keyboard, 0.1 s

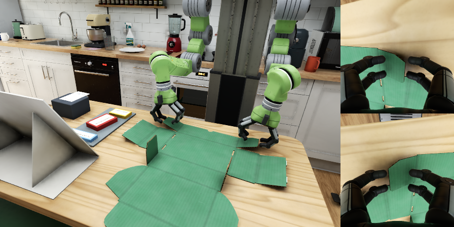R 6 430 801, 16 98 -8, 88 -17 -43, 42, tips 18 -27 130, 18 31 130, -18 31 130, -18 -29 130. L 324 430 665, -16 98 8, 88 18 -44, 43, tips 18 27 129, 18 -31 130, -18 -31 130, -18 28 130. Base. Camera 1309, 1 44 90, 100 -3 0

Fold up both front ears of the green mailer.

R> d14 s7 l1 z3 L> a14 f1 w6 z3
